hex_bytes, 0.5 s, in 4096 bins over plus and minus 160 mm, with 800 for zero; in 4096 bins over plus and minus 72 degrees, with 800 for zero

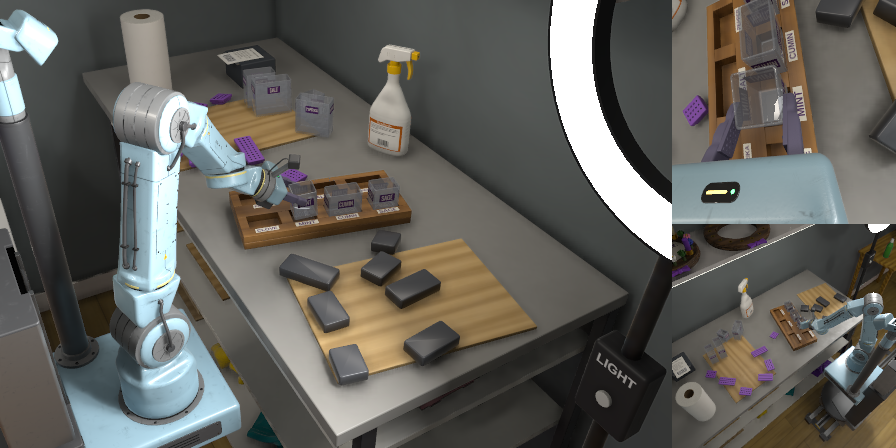R -54 840 1237, 77 56 30, 30 9 -95, 46. Base. Camera 936, 2 59 81, 100 -3 0

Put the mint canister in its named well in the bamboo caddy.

7BF8168117D77C87CD6A1800800800
